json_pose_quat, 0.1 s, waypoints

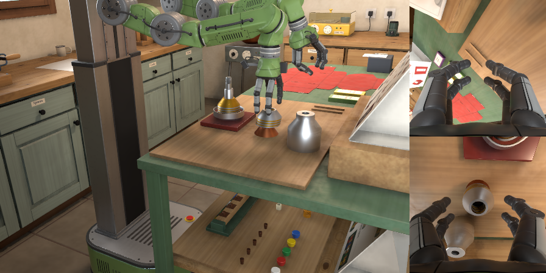R 571 -50 108, 1 0 -100, -6 100 0, 98, tips 18 -57 146, 18 57 147, -18 56 147, -18 -56 147. L 642 188 181, 31 26 -91, -70 -59 -40, 26, tips 19 21 146, 18 -21 146, -18 -21 147, -18 21 146. Base. Camera 974 -1160 481, -46 80 -38, 87 49 -3
{"right": {"position": [0.571, -0.050, 0.108], "rotation": [0.003, -0.032, 0.999, 0.001], "gripper": 0.098, "thumb": [0.018, -0.057, 0.146], "index": [0.018, 0.057, 0.147], "middle": [-0.018, 0.056, 0.147], "ring": [-0.018, -0.056, 0.147]}, "left": {"position": [0.642, 0.188, 0.181], "rotation": [0.187, -0.887, 0.413, -0.086], "gripper": 0.026, "thumb": [0.019, 0.021, 0.146], "index": [0.018, -0.021, 0.146], "middle": [-0.018, -0.021, 0.147], "ring": [-0.018, 0.021, 0.146]}, "base": [0.000, 0.000, 0.000]}

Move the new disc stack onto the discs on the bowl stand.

{"right": {"position": [0.573, -0.049, 0.077], "rotation": [0.005, -0.025, 1.000, 0.001], "gripper": 0.084, "thumb": [0.018, -0.047, 0.146], "index": [0.018, 0.049, 0.147], "middle": [-0.018, 0.048, 0.147], "ring": [-0.018, -0.048, 0.147]}, "left": {"position": [0.642, 0.196, 0.193], "rotation": [0.154, -0.902, 0.387, -0.110], "thumb": [0.019, 0.021, 0.147], "middle": [-0.018, -0.020, 0.147], "ring": [-0.018, 0.020, 0.146]}}
